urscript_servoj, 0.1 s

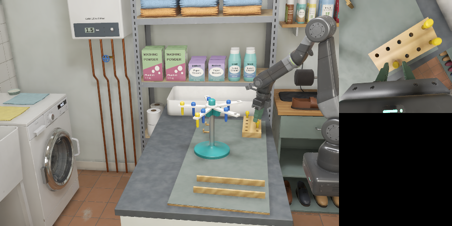R joints 30 22 106 0 42 0, 382 -261 89, 15 -9 -98, -50 -87 0, 37. Torso joints 454. Base. Camera 544 1570 819, 15 -92 -36, -99 -14 -4
servoj([0.5212, 0.3918, 1.8454, -0.0040, 0.7287, 0.0015])
rq_move(169)
set_torso([0.454])
set_base([0.000, 0.000, 0.0000])

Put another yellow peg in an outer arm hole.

servoj([0.5217, 0.4171, 1.8623, -0.0060, 0.6856, 0.0114])
